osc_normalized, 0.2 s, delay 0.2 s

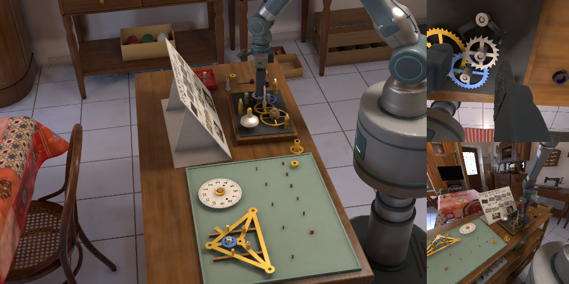R 494 -213 94, 0 0 -100, -6 -100 0, 55. Base. Camera 555 1607 1242, 5 -79 -61, -100 -3 -5

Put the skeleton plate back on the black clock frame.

[0.010, 0.130, 0.215, 0.000, -0.005, 0.151, -0.22, 0.000, 0.000, 0.000]
